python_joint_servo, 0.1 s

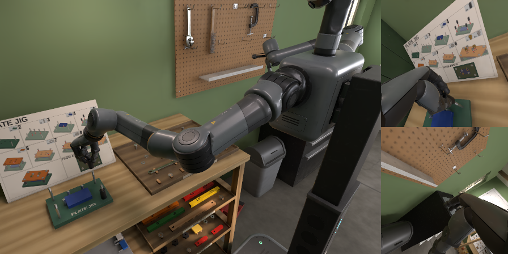R joints 47 105 -59 133 44 -98 105, 474 -470 306, -5 -36 -93, 49 -82 29, 96, tips 17 -13 122, 29 106 123, 6 107 125, -18 107 121. L joints 6 70 -10 84 50 -53 36, 560 617 139, 0 0 -100, -88 -48 0, 11, tips 17 -33 123, 25 -58 124, 6 -61 125, -14 -43 56. Torso joints 788. Base. Camera -226 828 687, 64 -59 -49, -67 -74 1
right.servo_j([0.825, 1.829, -1.035, 2.328, 0.773, -1.706, 1.831])
right.gripper.move(0.096)
right.move_thumb(0.017, -0.013, 0.122)
right.move_index(0.029, 0.106, 0.123)
right.move_middle(0.006, 0.107, 0.125)
right.move_ring(-0.018, 0.107, 0.121)
left.servo_j([0.109, 1.221, -0.166, 1.465, 0.869, -0.929, 0.626])
left.gripper.move(0.011)
left.move_thumb(0.017, -0.033, 0.123)
left.move_index(0.025, -0.058, 0.124)
left.move_middle(0.006, -0.061, 0.125)
left.move_ring(-0.014, -0.043, 0.056)
torso.move(0.788)
base.move(0.000, 0.000, 0.000)

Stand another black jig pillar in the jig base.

right.servo_j([0.825, 1.830, -1.035, 2.328, 0.772, -1.704, 1.831])
right.move_index(0.029, 0.106, 0.124)
left.servo_j([0.111, 1.216, -0.171, 1.448, 0.868, -0.918, 0.614])
left.gripper.move(0.000)
left.move_thumb(0.018, -0.046, 0.119)
left.move_index(0.025, -0.053, 0.122)
left.move_middle(0.006, -0.052, 0.121)
left.move_ring(-0.013, -0.042, 0.057)
